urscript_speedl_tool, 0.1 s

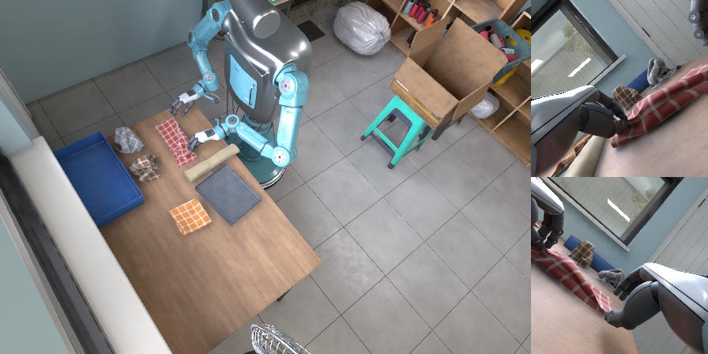R -222 1463 1123, -45 78 -43, -64 -62 -45, 33, tips 15 23 124, 21 71 126, 4 70 125. L -140 1476 944, -54 79 -30, 65 61 46, 0, tips 16 -49 122, 22 -59 125, 4 -44 121. Base. Camera 1505, 12 87 48, 99 -13 0

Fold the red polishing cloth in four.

speedl(in_tool([-0.036, 0.022, -0.061, 0.16, 0.38, -0.02]), a=5) # right
rq_move(168) # right
set_thumb([0.000, 0.000, 0.000]) # right
set_index([0.000, 0.000, 0.000]) # right
set_middle([0.000, 0.000, 0.000]) # right
speedl(in_tool([0.015, -0.069, -0.073, 0.00, 0.00, 0.00]), a=5) # left
rq_move(255) # left
set_thumb([0.000, 0.000, 0.000]) # left
set_index([0.000, 0.000, 0.000]) # left
set_middle([0.000, 0.000, 0.000]) # left
set_base([0.000, 0.000, 0.00])
